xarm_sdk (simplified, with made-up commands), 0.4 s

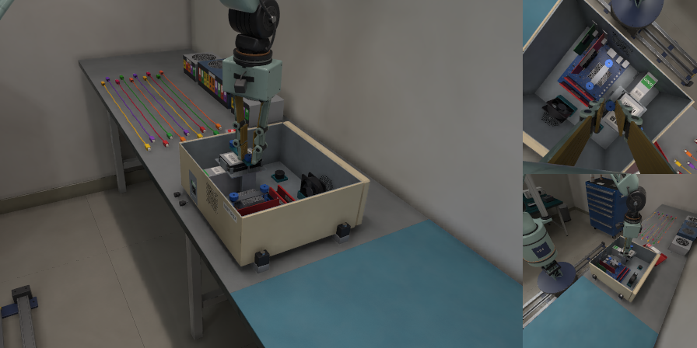R 773 326 964, 0 0 -100, -54 84 0, 28. Base. Camera 282 -554 1512, 44 73 -52, 87 -49 5
arm.set_servo_cartesian([773.3, 326.4, 964.4, -179.9, 0.2, -147.1])
arm.set_gripper_position(134)
base.move(0.0, 0.0, 0.0)

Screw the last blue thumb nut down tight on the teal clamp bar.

arm.set_servo_cartesian([773.3, 326.9, 964.7, -180.1, -0.3, -109.7])
base.move(0.0, 0.1, 0.0)
